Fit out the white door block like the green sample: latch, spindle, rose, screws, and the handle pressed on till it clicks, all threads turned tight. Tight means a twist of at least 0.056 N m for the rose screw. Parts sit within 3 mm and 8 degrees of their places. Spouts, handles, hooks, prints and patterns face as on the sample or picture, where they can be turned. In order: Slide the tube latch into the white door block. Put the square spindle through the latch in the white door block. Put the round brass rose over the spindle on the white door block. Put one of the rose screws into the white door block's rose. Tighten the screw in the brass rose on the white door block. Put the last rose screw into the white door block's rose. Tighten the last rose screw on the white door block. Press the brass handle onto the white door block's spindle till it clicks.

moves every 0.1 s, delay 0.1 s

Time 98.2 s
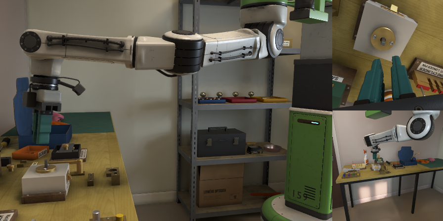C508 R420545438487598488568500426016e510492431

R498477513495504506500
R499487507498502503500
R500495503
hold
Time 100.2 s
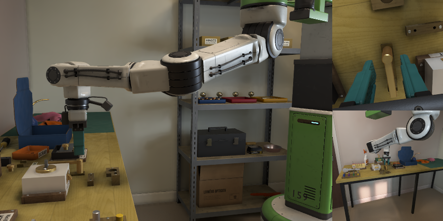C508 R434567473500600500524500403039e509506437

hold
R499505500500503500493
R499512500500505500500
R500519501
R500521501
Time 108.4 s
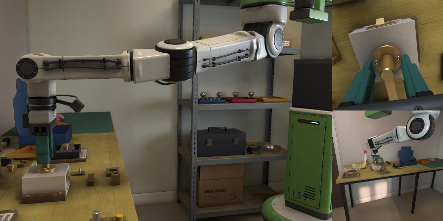C508 R422562439500600500518500402041e505498439

R500484500500500500540
R501475500500500500540e500485495
R505469501500500500540e505483490
R520470504500500500540e518489477
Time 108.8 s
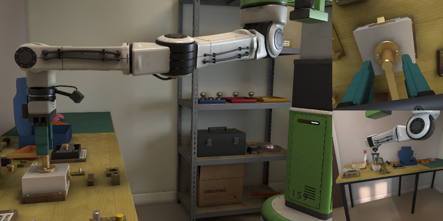C508 R423553439500600500518500402053e505493437

R533477507500499500540
R533488506500499500532
R524495506
R513500504501500499500
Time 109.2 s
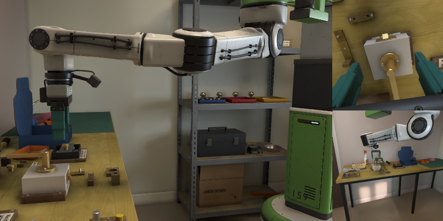C508 R435547442499600500519500402081e516494426

hold
hold
hold
hold
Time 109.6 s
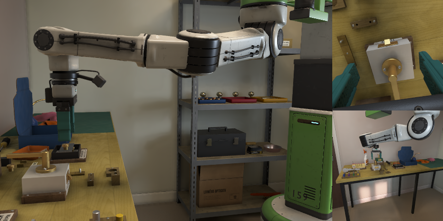C508 R435547442500600500519500402094e516494426

hold
hold
hold
hold
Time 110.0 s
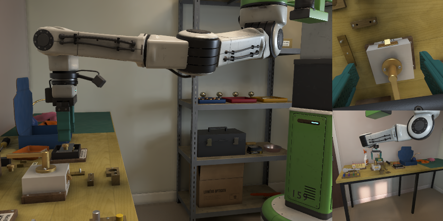C508 R435547442500600500519500402094e516494426

hold
hold
hold
hold
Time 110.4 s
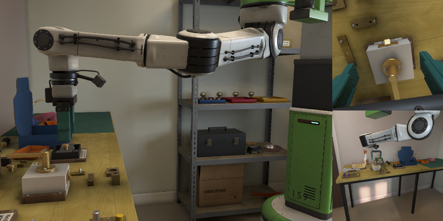C508 R435547442500600500519500402094e516494426

done
